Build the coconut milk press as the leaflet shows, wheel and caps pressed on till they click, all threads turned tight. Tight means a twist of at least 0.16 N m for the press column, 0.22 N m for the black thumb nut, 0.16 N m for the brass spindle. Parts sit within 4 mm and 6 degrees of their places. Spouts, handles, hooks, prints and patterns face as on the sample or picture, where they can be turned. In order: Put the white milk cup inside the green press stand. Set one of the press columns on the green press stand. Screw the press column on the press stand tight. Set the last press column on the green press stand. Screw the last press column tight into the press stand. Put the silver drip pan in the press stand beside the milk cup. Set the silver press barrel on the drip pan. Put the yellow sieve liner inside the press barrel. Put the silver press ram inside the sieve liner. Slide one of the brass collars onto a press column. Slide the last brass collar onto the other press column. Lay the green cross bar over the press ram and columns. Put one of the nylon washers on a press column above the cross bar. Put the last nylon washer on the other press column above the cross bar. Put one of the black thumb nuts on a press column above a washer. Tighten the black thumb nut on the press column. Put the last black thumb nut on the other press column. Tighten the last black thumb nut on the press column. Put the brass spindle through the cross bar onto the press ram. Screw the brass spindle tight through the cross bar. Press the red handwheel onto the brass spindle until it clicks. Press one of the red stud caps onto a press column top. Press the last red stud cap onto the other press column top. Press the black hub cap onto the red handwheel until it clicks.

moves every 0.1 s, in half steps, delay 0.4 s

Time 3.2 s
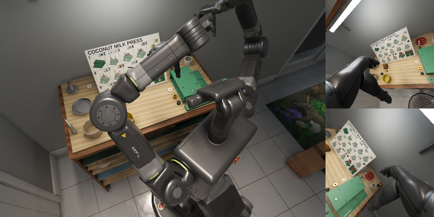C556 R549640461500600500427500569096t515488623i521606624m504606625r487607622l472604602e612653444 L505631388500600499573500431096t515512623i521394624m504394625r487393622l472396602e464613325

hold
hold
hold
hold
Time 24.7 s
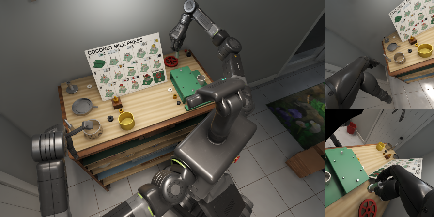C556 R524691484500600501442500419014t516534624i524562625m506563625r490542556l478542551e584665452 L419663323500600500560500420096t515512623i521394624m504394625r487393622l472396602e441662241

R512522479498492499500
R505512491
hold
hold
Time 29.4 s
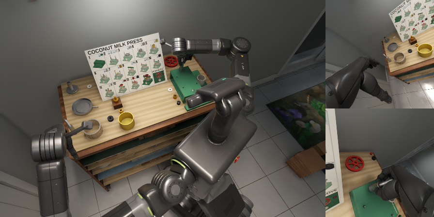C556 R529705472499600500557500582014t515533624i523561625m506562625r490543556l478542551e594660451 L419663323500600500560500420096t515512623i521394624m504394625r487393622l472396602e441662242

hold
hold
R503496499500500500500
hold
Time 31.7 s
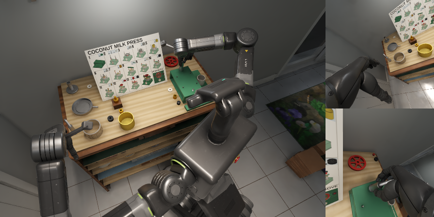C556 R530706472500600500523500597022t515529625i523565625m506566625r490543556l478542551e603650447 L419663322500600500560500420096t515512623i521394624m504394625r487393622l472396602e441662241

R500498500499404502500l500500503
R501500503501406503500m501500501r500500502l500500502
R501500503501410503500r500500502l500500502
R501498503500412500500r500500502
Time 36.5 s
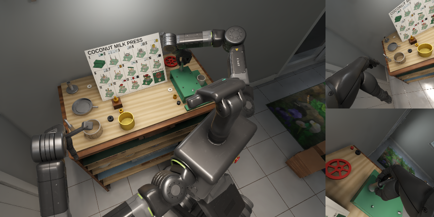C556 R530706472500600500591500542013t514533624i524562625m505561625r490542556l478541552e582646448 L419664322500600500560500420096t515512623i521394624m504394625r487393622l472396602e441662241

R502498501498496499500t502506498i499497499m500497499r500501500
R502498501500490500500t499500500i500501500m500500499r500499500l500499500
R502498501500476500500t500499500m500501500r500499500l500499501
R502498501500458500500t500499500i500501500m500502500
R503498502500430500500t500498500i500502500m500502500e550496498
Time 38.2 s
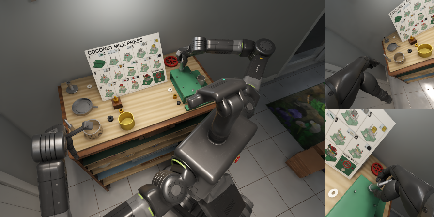C556 R530706472501600500447501585023t515528624i524565625m506566625r490541561l478540556e622660442 L419663322500600500560500420096t515512623i521394624m504394625r487393622l472396602e441662241

R499498502500410500500r500500502l501500501
R499498502500408500500r500500502e455496524
R499500502500400500500l500499501
R500502500500394500500
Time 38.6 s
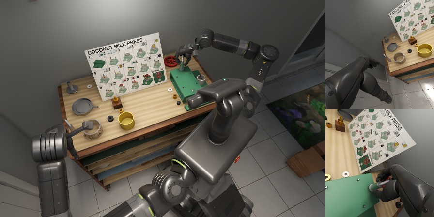C556 R531706472500600500403500525023t515528624i524565625m506566625r490541564l478540558e625664440 L419663322500600500560500420096t515512623i521394624m504394625r487393622l472396602e441662241

R497498501499392502500
R497498501500392500500
R498500499502402501500e404484520
R498500499500416500500
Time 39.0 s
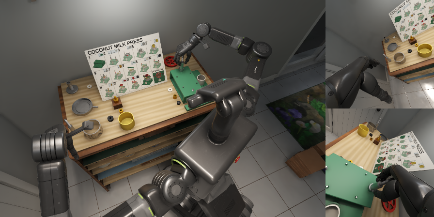C556 R531706472501600500406501465023t515528624i524566625m506566625r490540566l479540559e617663445 L419663322500600500560500420096t515512623i521394624m504394625r487393622l472396602e441662241

R501496498501444498500
R503498499501476498500
hold
hold
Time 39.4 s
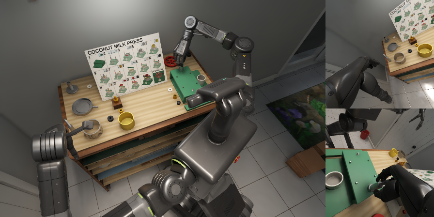C556 R530706472499600500465499406023t515528624i524566625m506566625r490540566l478539560e593661451 L419663323500600500560500420096t515512623i521394624m504394625r487393622l472396602e441662241

hold
hold
R498498499500504500500t500504500i500497500m500496500
R498498499500510500500t500505500i500496500m500495500
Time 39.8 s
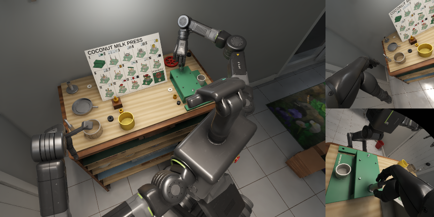C556 R530706472500600500482500402023t515528624i524566625m506566625r490540566l478539560e590661451 L419663323500600500560500420096t515512623i521394624m504394625r487393622l472396602e441662241

R501500498500526500500t500505500i500495500m500495500e526494495
R503500499502544501500t500500499i501500500m500494500
R503498499502570501500t500501500i500499500m500499500
R503498499500594500500t502509498i499496499m500496498r500500499l501500499
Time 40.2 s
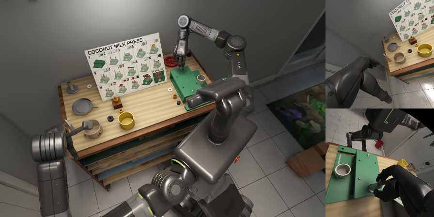C556 R530706472500600500479500402018t515530625i524564625m506563626r490540566l478539560e591661451 L419663323500600500560500420096t515512623i521394624m504394625r487393622l472396602e442662241

R505498499499606502500t503518495i498492498m499493496r500500497l501500497e599510475
R504498498499608502500t503524492i498490497m499490495
R502498497501606503500t504522492i498490496r500500497
R502498497502602501500i498489496m500489495r500500497l501500497
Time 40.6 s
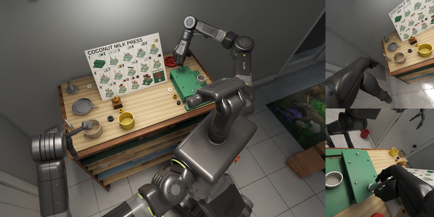C556 R530706472501600501443501418017t514530625i524563626m506561626r490540566l478539560e599661450 L419664323500600500560500420096t515512623i521394624m504394625r487393622l472396602e442662241

R499498497500594500500
R499498497500590500500r500500497
R499498497502590501500r500500497l500500498
R499498497502590501500e502492497
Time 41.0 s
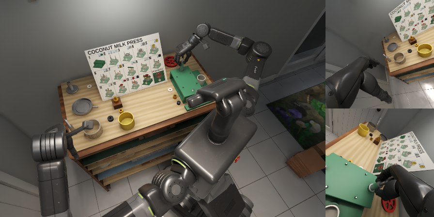C556 R530706472500600500402500483013t513533624i524562625m506561625r490540563l479539557e619664444 L419663323500600500560500420096t515512623i521394624m504394625r487393622l472396602e441662241

R499498497500590500500
R499498497500594500500t506520493r500501498l500501498
R498498499500602500500
R498498499501606498500e422452528
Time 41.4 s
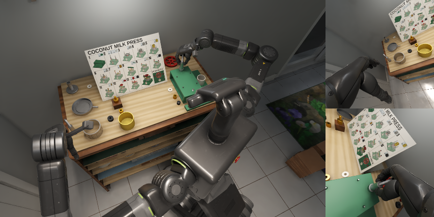C556 R530706472500600500417500556013t513533624i524562625m506561625r490540559l479539553e627665440 L419663323500600500560500420096t515512623i521394624m504394625r487393622l472396602e441662241

R498498499501608498500r499501499l500501499
R498498499501610498500
R497498501499608497500e394460518
R497498501499608497500r500502499l500501500
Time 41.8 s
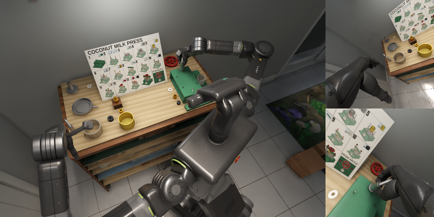C556 R530706472499600499466500594013t514533624i524562625m506561625r491541557l479540552e620662443 L419663323500600500560500420096t515512623i521394624m504394625r487393622l472396602e441662241

R497498501501610498500e400466503
R499498502501600498500e414456492
R499498502501584498500
R500496500500552500500
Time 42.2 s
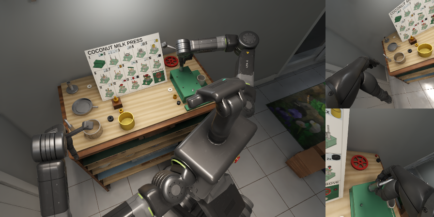C556 R530706472499600500553501585014t514533624i524562625m506561625r490542556l478541551e595651449 L419663322500600500560500420096t515512623i521394624m504394625r487393622l472396602e441662241

R500498500500522500500
R502498501
Re497494498
hold
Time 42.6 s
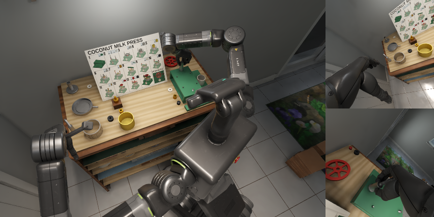C556 R530706472500600500591500541014t514533624i524562625m506561625r490543556l478542551e582646448 L419664322500600500560500420096t515512623i521394624m504394625r487393622l472396602e441662241

hold
hold
hold
R500498500500496500500t503513496i499493498m500493497
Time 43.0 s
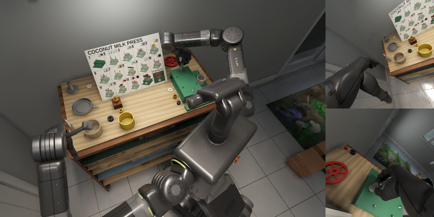C556 R530706472500600501592500539014t514533624i524562625m506561625r490543556l478542551e582646448 L419663322500600500560500420096t515512623i521394624m504394625r487393622l472396602e441662241

R500498500500490500500t500502500i500499500m500499500
R502498501500476500500t500499500i500501500m500501500
R502498501500458500500t500499500i500501500m500502500
R502498501500430500500t500498500i500502500m500502500
R502500501500404500500t500498500i500502500m500502500e575502496
R503498499499394502500t500497500i500503500m500503500
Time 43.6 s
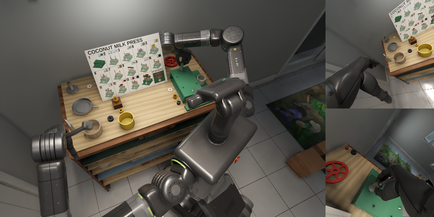C556 R530706472500600500590500544015t515532625i524563626m506562626r490543556l478542551e583645448 L419663322500600500560500420096t515512623i521394624m504394625r487393622l472396602e441662241

R504498498500392500500i500501499m500502499
R503500499500394500500r500499501l500500501e602540486
R503500499500392500500r500497503l501498503
R503500499500394500500i500500501r500497504l501498505
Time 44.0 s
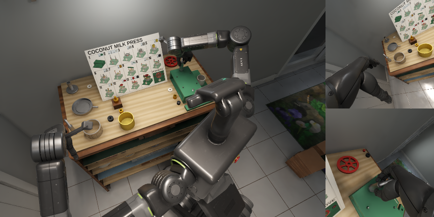C556 R530706472500600500560500580020t515530625i524565626m506564626r490543556l478542551e592646447 L418664323500600500560500420096t515512623i521394624m504394625r487393622l472396602e441662241

R502500501500396500500i500500501r500499506l500499503
R502500501500404500500r500500504l500500502e556538477
R501498503499410502500r500500503l500500502
R501498503499412502500r500500502
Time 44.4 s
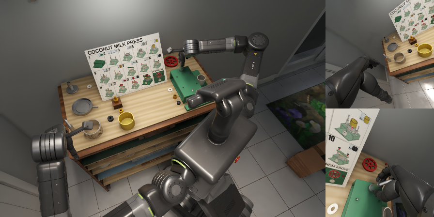C556 R530706472500600500474500596023t515528625i524566625m506566625r490541558l478540553e618657443 L419663322500600500560500420096t515512623i521394624m504394625r487393622l472396602e441662241

R501500503500412500500r500500502
R501500503500414500500r500500502l500500502
R499498502500412500500r500500502
R499498502500410500500e460506525
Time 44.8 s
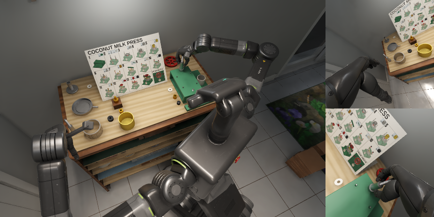C556 R530706472500600500417500556023t515528625i524566626m506566625r490540563l478540556e627664440 L419663322500600500560500420096t515512623i521394624m504394625r487393622l472396602e441662241

R499500502500406500500l501500501
R500502500500398500500
R497498501500392500500
R497498501500390500500e400486526
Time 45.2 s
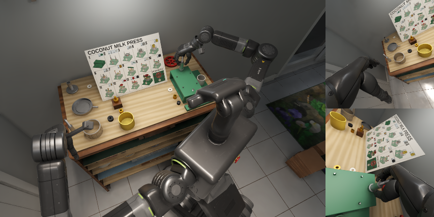C556 R531706472500600500400500502023t515528625i524566626m506566625r490540565l478540558e624663441 L419663322500600500560500420096t515512623i521394624m504394625r487393622l472396602e441662241

R498500499500398500500
R498498499501412498500e414486511
R501498498501438498500
hold
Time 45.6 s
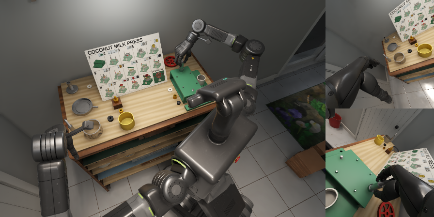C556 R530706472500600500432500427023t515528625i524566626m506566625r490540566l479540559e603662449 L419663323500600500560500420096t515512623i521394624m504394625r487393622l472396602e442662241

R504500500501494498500
hold
hold
R500498500
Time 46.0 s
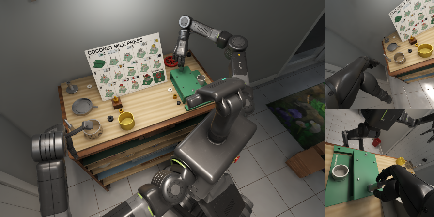C556 R530706472500600500479499402023t515528625i524566626m506566625r490540566l479540559e591661451 L418664323500600500560500420096t515512623i521394624m504394625r487393622l472396602e441662241

Rt500503500i500496500m500498501
R500498500502504501500t500506500i500494500m500496501
R501498498502510501500i500494500m500495500
R501498498499524502500t500505500i500498500m500494500e523496497
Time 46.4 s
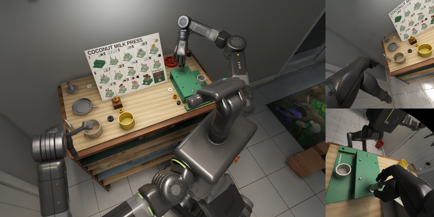C556 R530706472500600500482500402023t515528625i524566626m506566625r490540566l479540559e590661451 L419663323500600500560500420096t515512623i521394624m504394625r487393622l472396602e441662241

R503498499499542502500t500500499m500494499
R503500499500570500500t501506498i499495498m500498499
R503500499500596500500t503514496i498491497m500495497r500500498l500500499
R504498500500606500500t504522493i498488496m499492496r500500497l500500497e600510474
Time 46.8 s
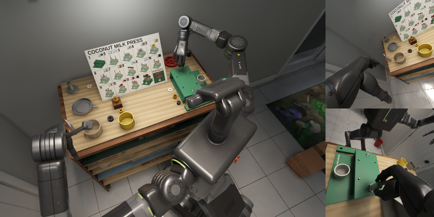C556 R530706472500600501476501403017t514530625i524562626m506562626r490540566l479540559e591661451 L419663323500600500560500420096t515512623i521394624m504394625r487393622l472396602e441662241

R503498499499608502500t504524492i498488496m499491496
R502498497501606503500i498487496m499490495r500500497
R502498497502602501500r500500497l501501498
R499498497499594502500t506522493l501501498
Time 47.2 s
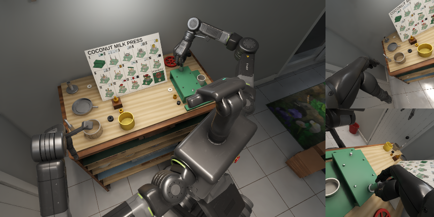C556 R530706472501600500428501431014t513531624i524561626m506561625r490540565l479540559e605662449 L419664323500600500560500420096t515512623i521394624m504394625r487393622l472396602e442662241

R499498497499590502500r500500497l501501498
R499498497500588500500t507522492l500500498
R499498497500590500500r500501497l500500498e503490495
R499498497500592500500
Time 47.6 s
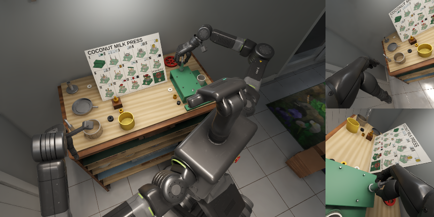C556 R530706472501600500400501500013t512533624i525560626m506561625r490540561l479540555e622665442 L419663323500600500560500420096t515512623i521394624m504394625r487393622l472396602e442662241

R498498496501596498500t508521492r500501498l500501498
R498498496501602498500
R497498498501606498500i496486495r499501499e427456528
R497498498501608498500
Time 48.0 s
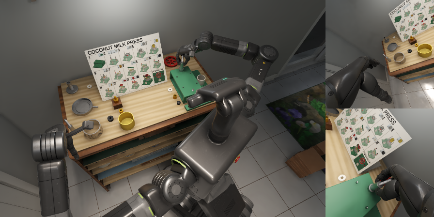C556 R530706472500600499427500568012t512533624i525561626m506561625r490541558l479541553e626665440 L419663323500600500560500420096t515512623i521394624m504394625r487393622l472396602e441662241

R497498498501608498500e397454524
R497498501501610498500m500491496r500501499
R497498501501610498500e398472514
R497498501499608497500e400464503
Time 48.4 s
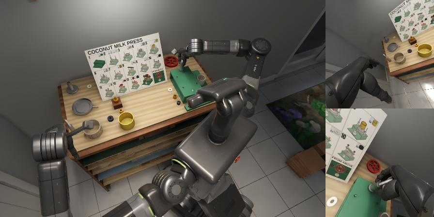C556 R530706472499600499495501600013t513533624i524561626m505560625r490542557l478542551e611657446 L419663323500600500560500420096t515512623i521394624m504394625r487393622l472396602e441662241

R497498501499598497500e415458493
R497498501501584498500e434474493
R499498502500554500500
hold
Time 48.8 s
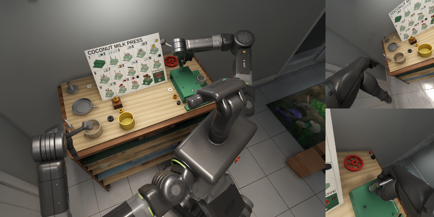C556 R530706472499600500561500579013t514533624i524561626m506560625r490542556l478542551e596652449 L419663322500600500560500420096t515512623i521394624m504394625r487393622l472396602e441662241

hold
R500498500500496500500t506519494i498488496m500493497
R500498500500490500500t502508498i499495498m500497499
R500498500500476500500t500499500i500501500m500501500
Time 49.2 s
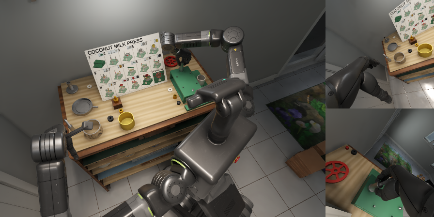C556 R530706472499600500592500539013t514533624i524561626m506560625r490543556l478542551e582646448 L419663322500600500560500420096t515512623i521394624m504394625r487393622l472396602e441662241

R500498500500456500500e523492497
R500498500500428500500t499498500i500501500m500502500
R502498501500406500500t499498500i500501500m500502500
R502498501500394500500t499496500i499503500m500504500e590514494
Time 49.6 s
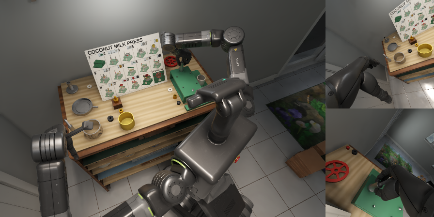C556 R530706472499600500590500544014t514532624i524562626m505560625r490543556l478542551e583646448 L419663322500600500560500420096t515512623i521394624m504394625r487393622l472396602e441662241

R503498499500392500500m500504500
R503498499501392498500
R503500499500392500500t501499500i500501499m501500500r500498503l500499503
R503500499500394500500r500498506e590548475
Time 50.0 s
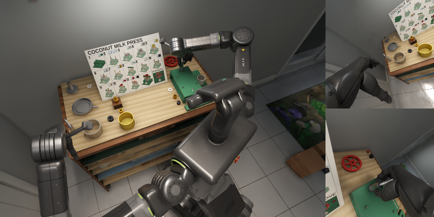C556 R530706472499600500541500591020t514529624i524565626m505564625r490543556l478542551e598647447 L419663322500600500560500420096t515512623i521394624m504394625r487393622l472396602e441662241

R502500501500398500500i500500499r500498506l501498506
R502498501500404500500t501500500r500500503l500499504
R501500503499410502500r500500502l500500503
R501500503499414502500r500500502l500500502
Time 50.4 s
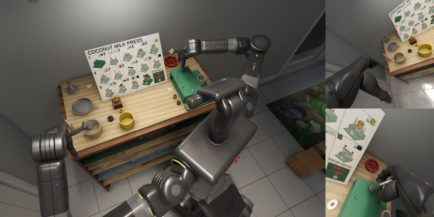C556 R530706472500600500463500593024t514527624i523567626m506566625r490541559l478541553e618657443 L419663322500600500560500420096t515512623i521394624m504394625r487393622l472396602e441662241

R501500503500414500500
R501498503500412500500r500500502
R501498503502410501500i500499500r500500502l500500501
R499500502502408501500e460506525
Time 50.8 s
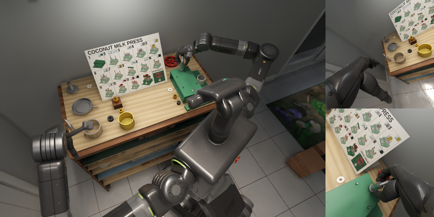C556 R530706472500600500417500556024t515527624i523567625m506566625r490540563l478540557e626663440 L419663322500600500560500420096t515512623i521394624m504394625r487393622l472396602e441662241

R500500500500402500500
R500502500498396499500
R497498501500394500500
R497498501502392501500e399488528
